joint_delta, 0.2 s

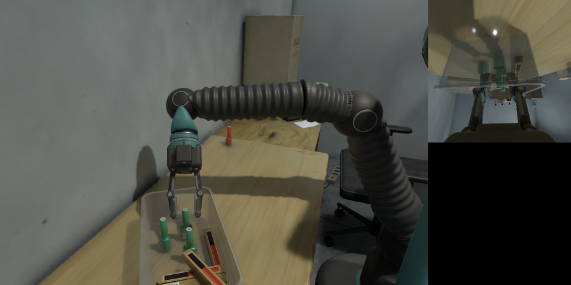R joints -66 23 71 40 91 82, 153 582 63, -62 19 -76, -29 -96 0, 34. Torso joints 138. Camera -311 704 424, 85 -34 -40, -37 -93 0

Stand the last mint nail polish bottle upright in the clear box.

R500501485500511509500
